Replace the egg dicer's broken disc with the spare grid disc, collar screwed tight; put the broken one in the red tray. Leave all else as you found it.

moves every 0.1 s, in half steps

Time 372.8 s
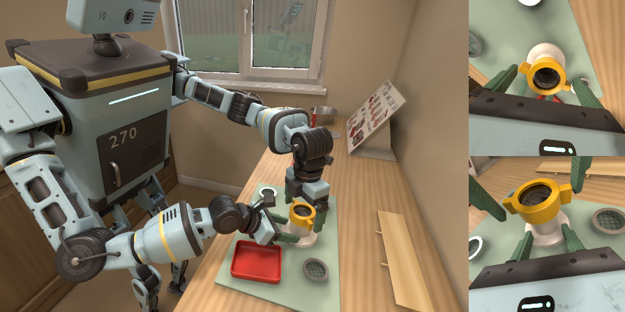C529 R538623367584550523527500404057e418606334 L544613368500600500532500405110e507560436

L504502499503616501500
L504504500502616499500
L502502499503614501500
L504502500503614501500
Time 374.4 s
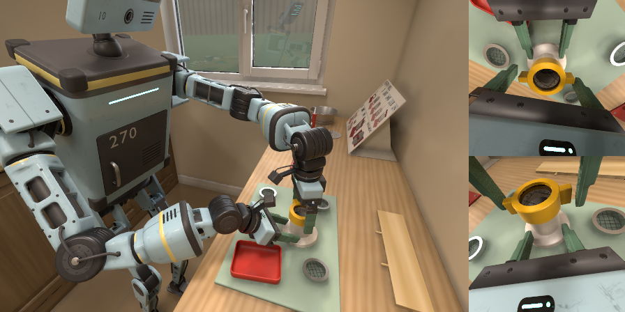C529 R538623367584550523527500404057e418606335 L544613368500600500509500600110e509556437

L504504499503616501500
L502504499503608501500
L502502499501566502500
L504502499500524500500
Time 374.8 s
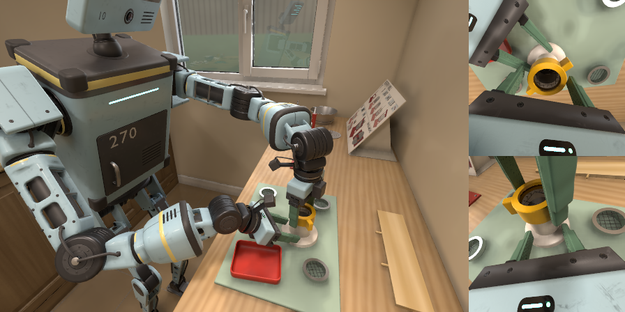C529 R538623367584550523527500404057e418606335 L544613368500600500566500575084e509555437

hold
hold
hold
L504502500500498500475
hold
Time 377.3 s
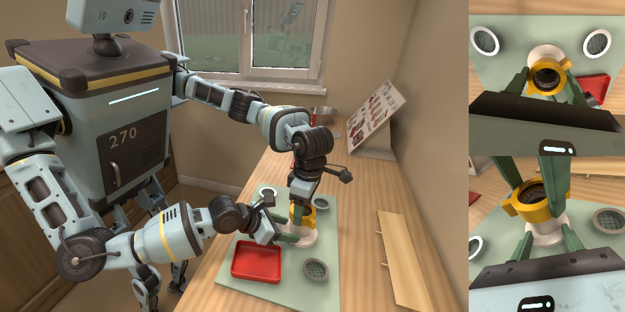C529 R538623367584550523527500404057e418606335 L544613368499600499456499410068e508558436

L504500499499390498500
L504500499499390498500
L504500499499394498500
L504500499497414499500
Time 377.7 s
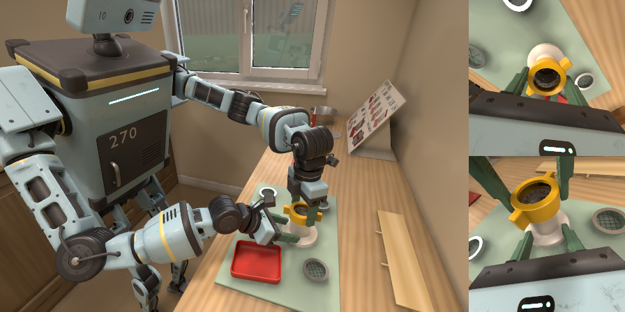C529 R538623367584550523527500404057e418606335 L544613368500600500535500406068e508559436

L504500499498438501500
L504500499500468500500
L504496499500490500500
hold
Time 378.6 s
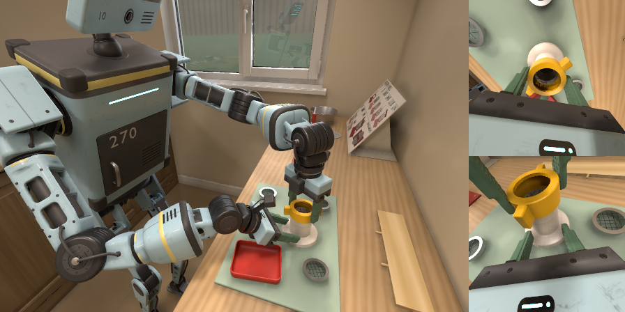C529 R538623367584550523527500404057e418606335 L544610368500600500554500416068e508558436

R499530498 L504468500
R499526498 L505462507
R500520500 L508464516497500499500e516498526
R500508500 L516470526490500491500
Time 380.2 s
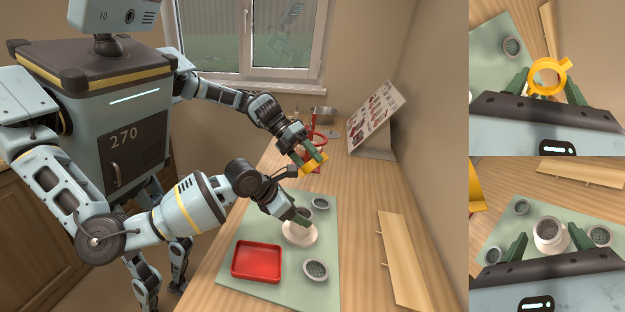C529 R544609369572567520526500403081e433593335 L559592397556557440525419446068e513575504

R519500505
R510500503
hold
R500502500
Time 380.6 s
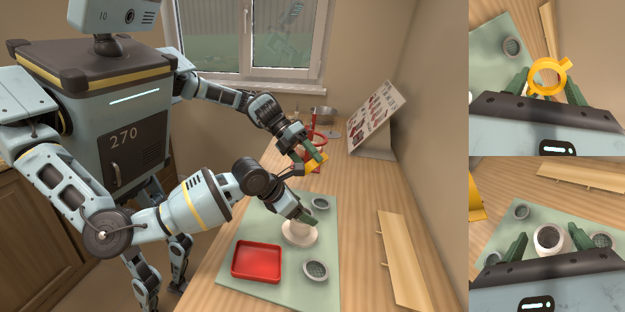C529 R547608369572567520526500403081e436592337 L559593397556557440525420446068e513575504

hold
hold
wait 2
L498500501
hold
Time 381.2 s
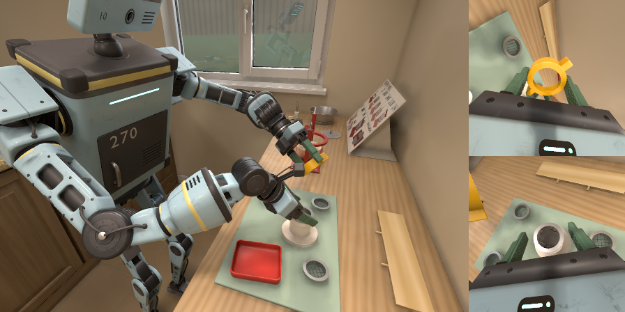C529 R547608369572567520526500403081e435592337 L558592397556558440525420446068e513575504

hold
R500500500500500500463
hold
hold
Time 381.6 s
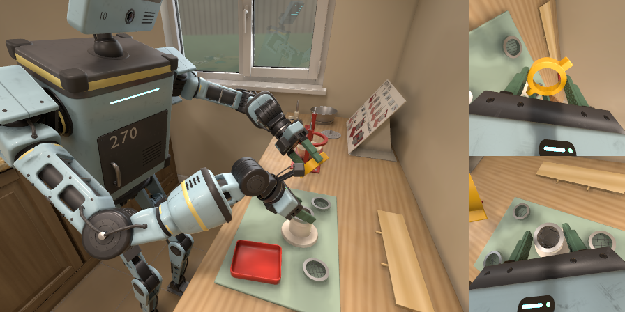C529 R547608369572567519526500403059e435592337 L558593397556558440525420446068e513575504

hold
hold
R500498500
R500492500
R500482500
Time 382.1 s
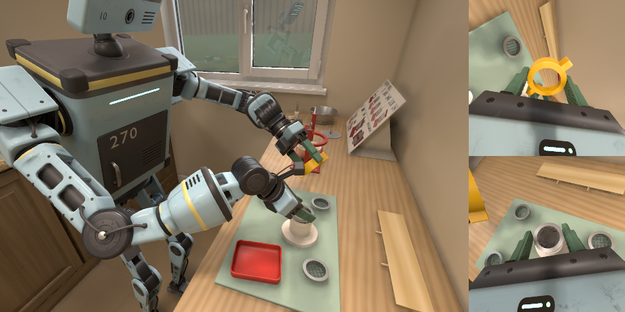C529 R547608369572567519526500403058e436592337 L559593397556558440525420446068e513575504

R499472498
R488470492
R473472480500502500500
R451484463500504500500
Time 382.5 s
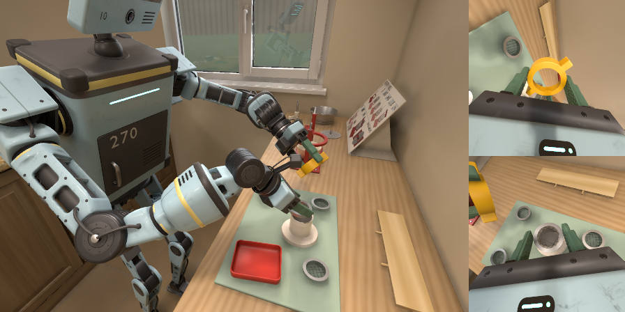C529 R543601366572567519525500403058e435590334 L559593397556558440525420446068e513575504

R430498446500506500500
R420518439500506500500
R418532440500506500500
R424546444501506502500
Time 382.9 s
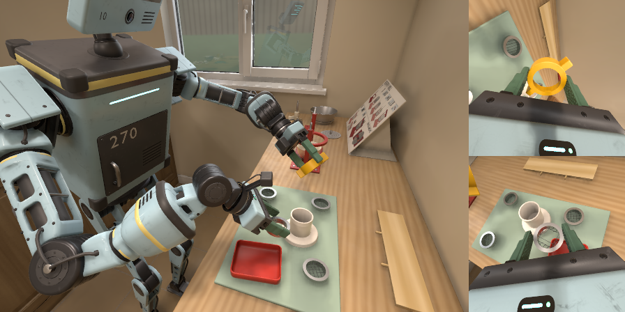C529 R525605353573566515520500402058e419596323 L558593397556558440525420446068e513575504

R433554449501506502500
R449548462
R466534474500502500500
R482518488
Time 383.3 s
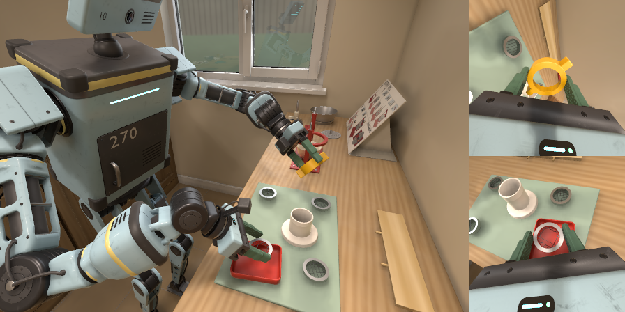C529 R516615345573567513518500402058e405601318 L558593397556558440525420446068e513575504

R494508496
hold
hold
R498508501
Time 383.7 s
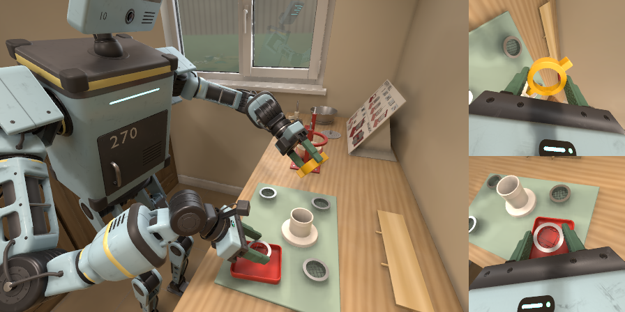C529 R515615345573567513518500402058e403601317 L559593397556558440525420446068e513575504

R496516500
R496526500
R497530499
R497530499
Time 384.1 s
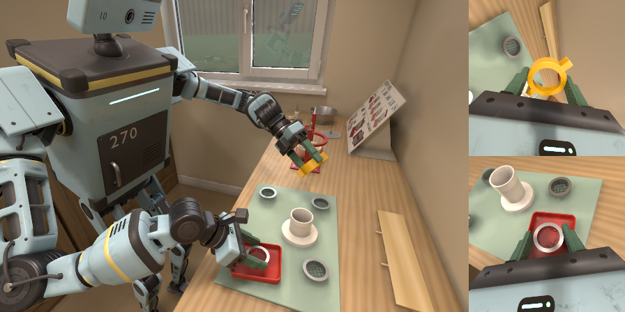C529 R515621345573567514518501402058e401603318 L558593397556558440525420446068e513575504

R497522499
R500512500
R500506500
hold
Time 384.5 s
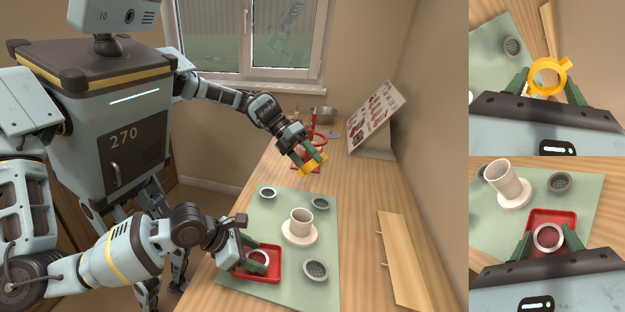C529 R515623345573567513518500402058e401604319 L558593397556558440525420446068e513575504

hold
hold
R500502500500500500510
R500500500500500500509
R500500500
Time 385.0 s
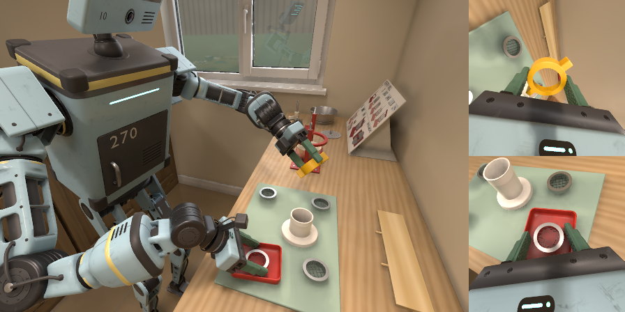C529 R515624345573567513518500402067e400604319 L558593397556558440525420446068e513575504

hold
R500496500
R500486500
R507476497
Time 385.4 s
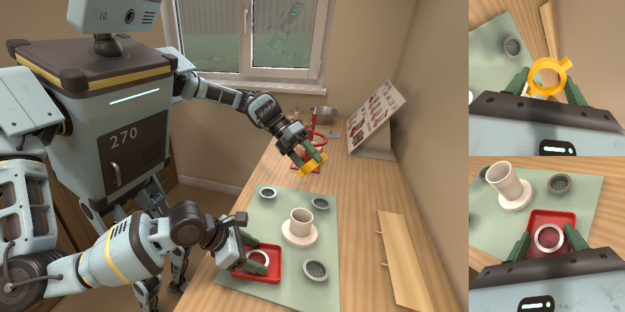C529 R515622345573567513518500402067e401603319 L558593397556558440525420446068e513575504

R519468495499502498500
R543470490500504494513
R573484482501506491500
R594494476502508489500
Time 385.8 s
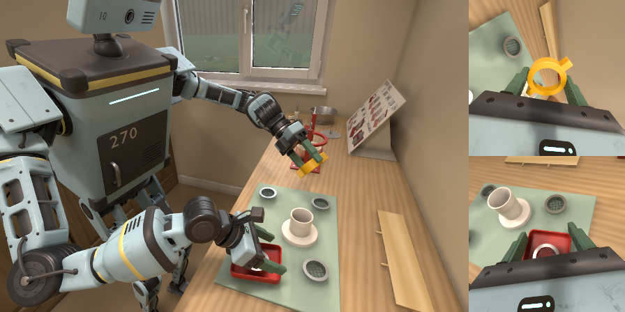C529 R527617342577563511514500401080e409601320 L558593397556558441525420446068e513575504

R599500474502510489500
R583502476500508489500
R554502485499506492500 L500500500
R529502493
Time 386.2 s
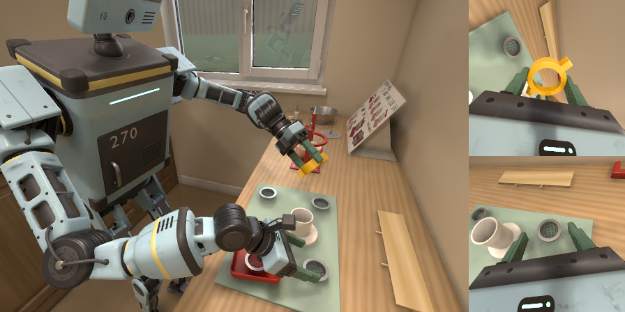C529 R543617338581558507509500400080e421598326 L559593397556558440525420446068e513575504

hold
R502500499
hold
hold
R504506500
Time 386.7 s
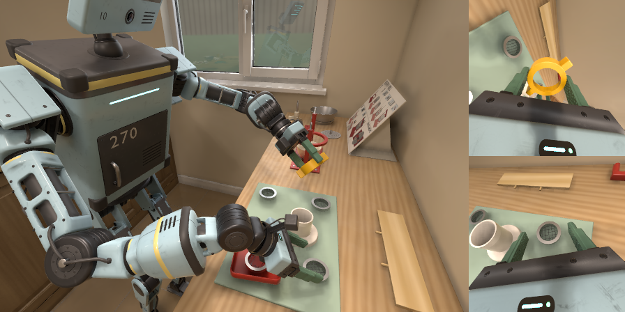C529 R543617338581558507509500400080e422598327 L559593397556558440525420446068e513575504

R509512501
R515520500
R520524501
R519524503
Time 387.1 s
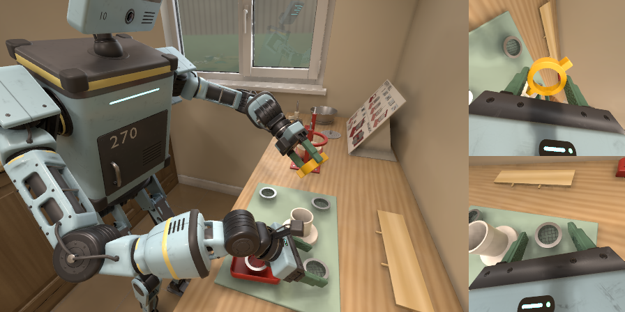C529 R547621338581558507509500400080e425597329 L559593397556558440525420446068e513575504

R516520502
R509514501
R504508500
R502504499
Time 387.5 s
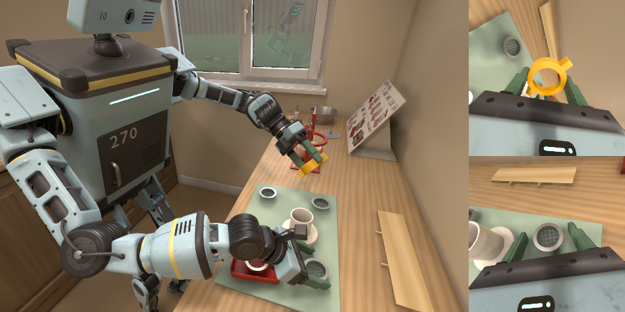C529 R549624338581558507509500400080e427597331 L559593397556558440525420446068e513575504

hold
R500500500
hold
R500500500502500499464
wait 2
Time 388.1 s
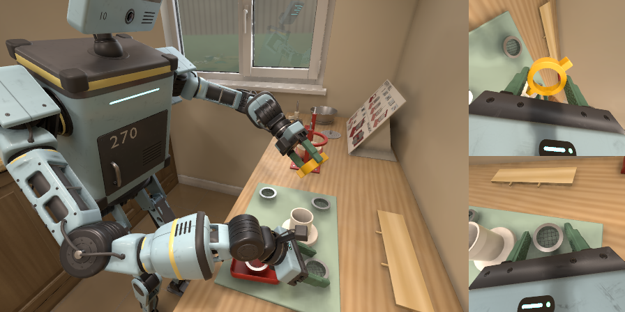C529 R549624338582557508509500400061e427597331 L559593397556558440525420446068e513575504

hold
hold
R500494500
R496486501
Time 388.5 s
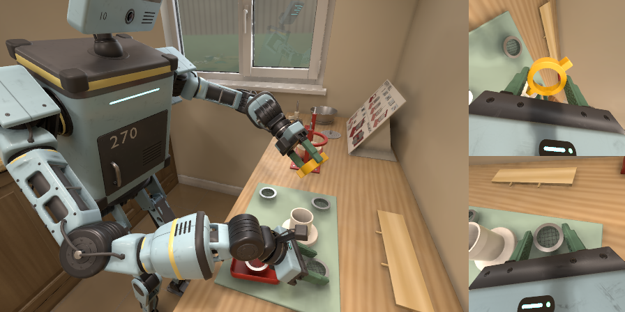C529 R549624338582557508509501400059e427597331 L559593397556558440525420446068e513575504

R486472508500498500500
R474460515500496500500
R459448527500492500500
R448442542500490500500
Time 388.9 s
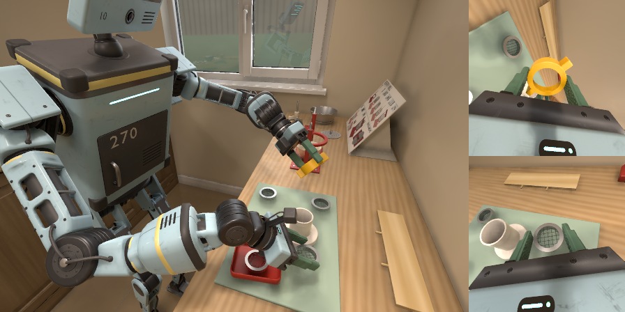C529 R543615341581557510512500401059e422598327 L559593397556558440525420446068e513575504

R447444557500488500500
R455450571500486500500
R469458579500486500500
R483468577500488500500
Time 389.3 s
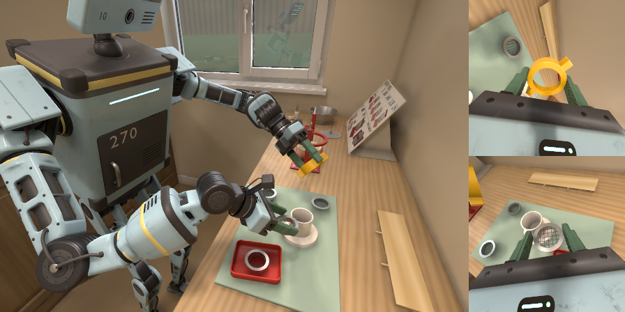C529 R532603358580557518522500403059e418599325 L559593397556558440525420446068e513575504

R494480560500490500500
R497490537
R500496517
R500500504500498500500
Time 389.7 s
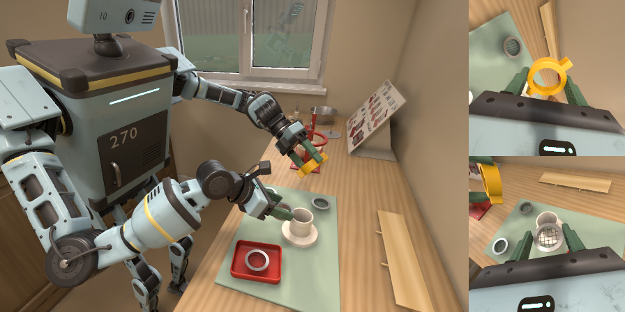C529 R532601365579557521526500403059e421599328 L559593397556558440525420446068e513575504

hold
hold
R514502503501500502500
R528506506500500506500
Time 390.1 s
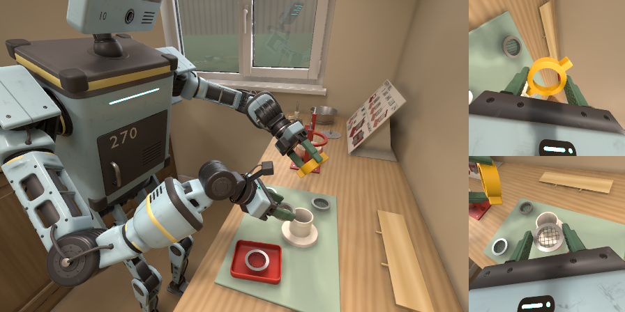C529 R534602365578558522526500404059e422599328 L558593397556558440525420446068e513575504

R544510513497500510500
R553514516497500510500
R547516512498500507500
R533516508498500505500
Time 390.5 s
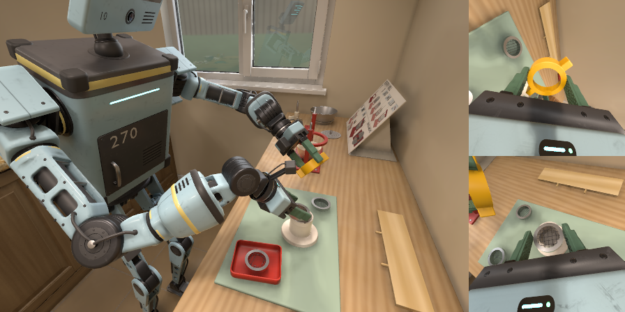C529 R544605368574564521527500404059e432594334 L559593397556558440525420446068e513575504

R520512507
R512508504
R509508501501502497500
R506506500502502493500
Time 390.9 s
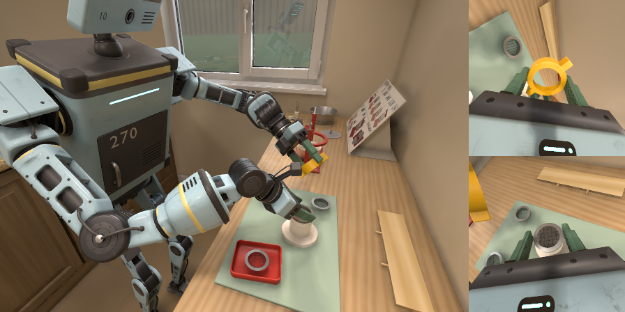C529 R547607369575563520526500403059e434593336 L559593397556558440525420446068e513575504

R503506501503500490500
R498506501503500490500
R499504498502500493500
R499504498502500495500
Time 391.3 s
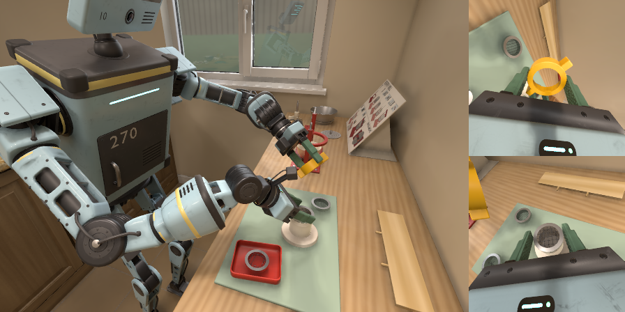C529 R547608369579558521526500403059e431596336 L559593397556558440525420446068e513575504

hold
hold
R500502500498500501516
hold
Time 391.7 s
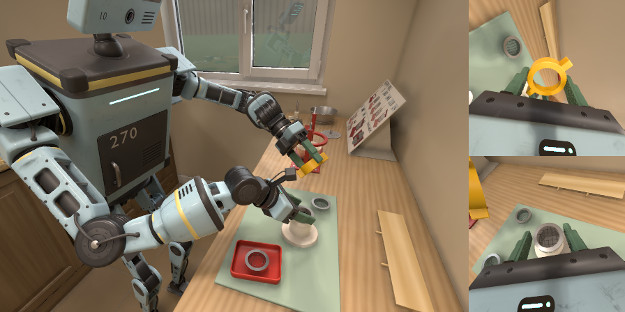C529 R547609369579557521526500403070e431596336 L559593397556558440525420446068e513575504

hold
hold
L499500498
R496500500 L498504494504500505500
R489502498 L496508489511500513500
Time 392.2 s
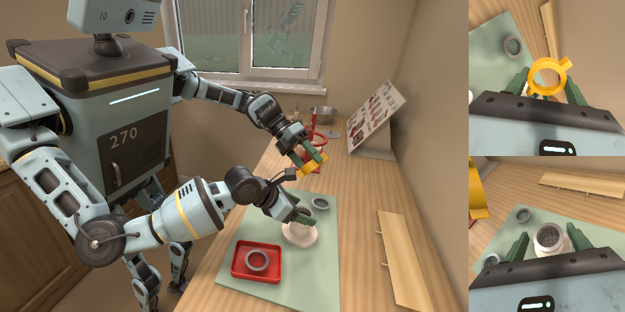C529 R546609369579558521526500403075e431596336 L558593397555559441527421445068e513575503

R478510494501500497500 L489514478519502522500
R471520492500500496481 L483522468528502532500
R471532492500500496500 L478528459536504542500e525468404
R474540493502500495500 L474530454543504550500
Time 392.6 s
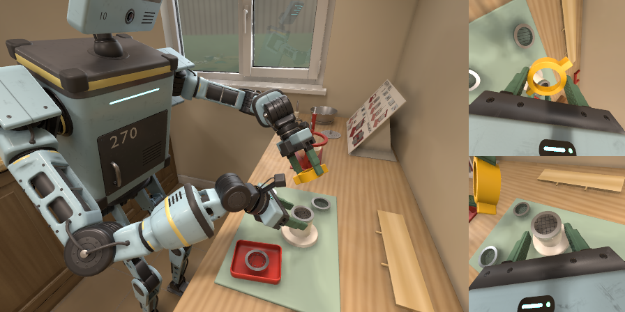C529 R541613368580555521526500403060e424601334 L555598390537581454542441431068e518571489

R483544494502500495500 L474526454543504550500
R493542498 L471524453541504544500
R498538501 L474522454535502534500
R500532500 L478522455528500523500
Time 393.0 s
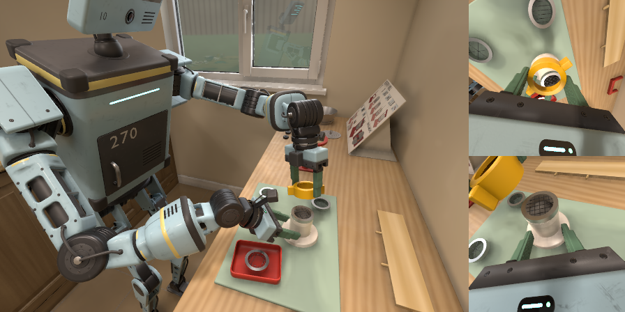C529 R539622367582553522526500403056e420605334 L548603379504598480553481417068e518563461

R500524500 L483518462520500514500
R500518500 L488512470514500503500
R498520501501500502500 L495510481
R498522501 L499506487504500499500
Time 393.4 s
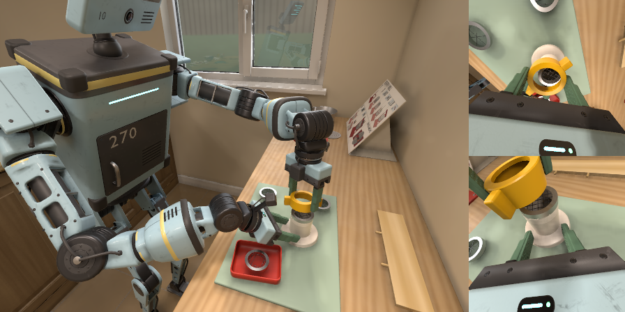C529 R538623367583551522526500403057e419606335 L545606372498600491554494416068e513560446

hold
hold
hold
hold
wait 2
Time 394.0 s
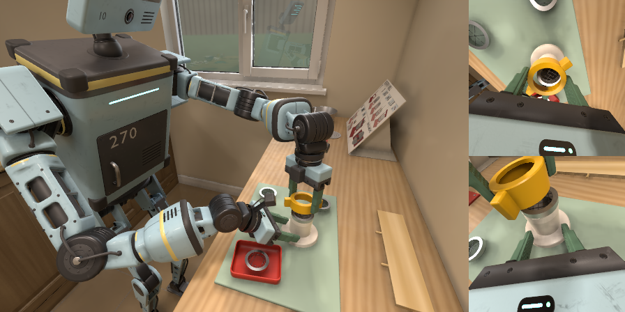C529 R539623367583551522526499403057e418606335 L545607372498600492554495416068e513560445

L506500498
hold
hold
hold
L500502496
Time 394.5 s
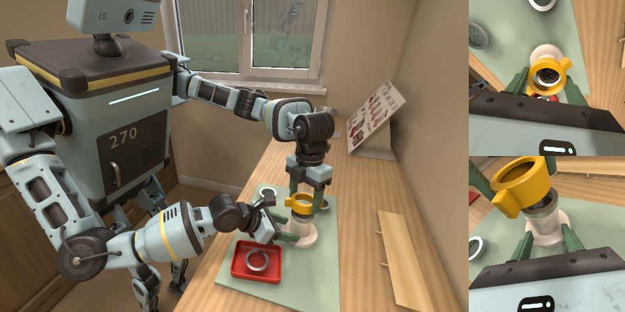C529 R539623367583551522526499403057e418606335 L545607372498600492554494416068e513560445

L500506494
L498512490
L499514487
L499512487
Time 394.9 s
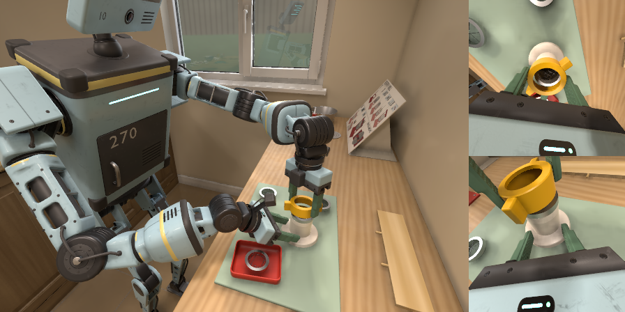C529 R539623367583551522526499403057e418606335 L544609370498600492554495416068e512560443

L500508489
L499506492504500499500
L500506494506500498500
L503506497507500497500
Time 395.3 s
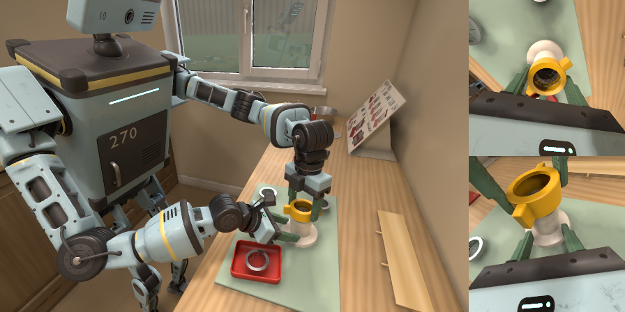C529 R539623367583551522526499403057e418606335 L544610368498600494554496416068e510560440

L503510497509500496500
L502512499507500497500
L502512499504500499500
L503512501
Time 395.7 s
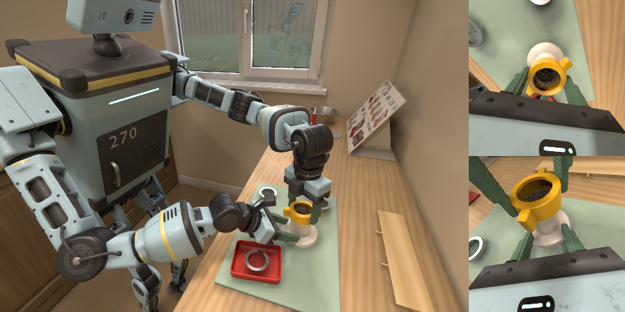C529 R538623367583551522526499403057e418606335 L544612368500600500554500416068e508559436

L504510499
hold
hold
hold
R500526500
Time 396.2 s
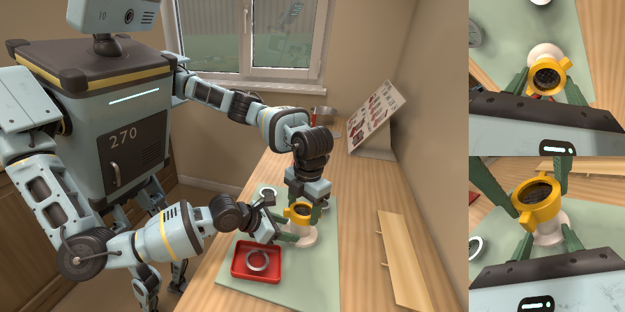C529 R538623367583551522526499403057e418606335 L544613368500600501554500416068e508559436

R500530500 L503504497500508500500
L503504497500548500500
L501504497501592502500
R499530498 L501504497503612501500
